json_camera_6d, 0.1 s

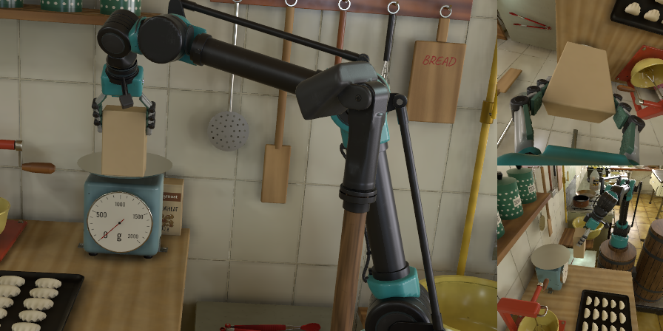R -278 -85 1591, -9 70 71, -100 -6 -7, 94. Camera 1603, 7 -96 -28
{"arm": {"position": [-0.278, -0.085, 1.591], "rotation": [0.007, 0.711, -0.704, -0.996, -0.056, -0.066], "gripper": 0.094}}

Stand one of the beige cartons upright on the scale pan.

{"arm": {"position": [-0.285, -0.094, 1.615], "rotation": [0.006, 0.712, -0.702, -0.996, -0.056, -0.065], "gripper": 0.085}}
